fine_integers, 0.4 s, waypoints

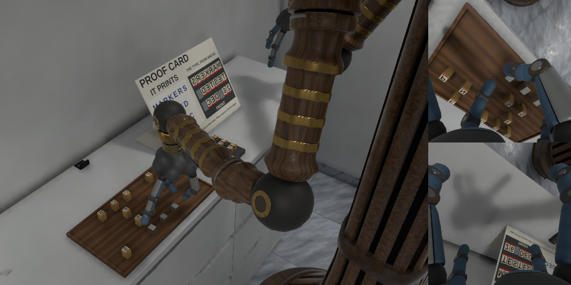R 568 -349 1122, 0 0 -100, 0 100 0, 195, tips 0 -110 179, 109 0 179, 0 109 179, -109 0 179. L 400 330 961, 2 -7 -100, -98 -21 0, 25, tips 0 22 179, 146 0 157, 0 -23 179, -146 0 158. Camera -300 833 1826, 58 -53 -62, -67 -74 1
56836,-34912,112197,8,-31392,32,19540,0,-10960,17892,10938,2,17899,1,10940,17898,-10938,2,17899,40000,32953,96132,24048,-19527,863,2507,0,2202,17855,14638,1,15718,45,-2266,17895,-14566,1,15756

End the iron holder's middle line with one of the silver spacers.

56840,-34908,112206,15,-31399,22,19540,0,-10955,17894,10935,2,17900,1,10935,17900,-10936,2,17900,39280,35844,95371,24044,-19490,921,2511,0,2124,17902,14615,1,15733,30,-2318,17924,-14568,1,15836
